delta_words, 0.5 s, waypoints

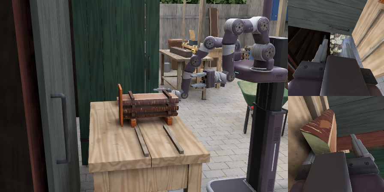R 85 576 2113, -99 1 -16, -1 -100 0, 79. L 271 338 1545, -94 6 -35, 5 100 3, 46. Base. Camera 630, 0 26 96, 100 0 0

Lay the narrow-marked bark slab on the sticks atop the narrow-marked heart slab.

R left 7 up 1 near 1 tipaway 0 close 48 L right 0 B500500500
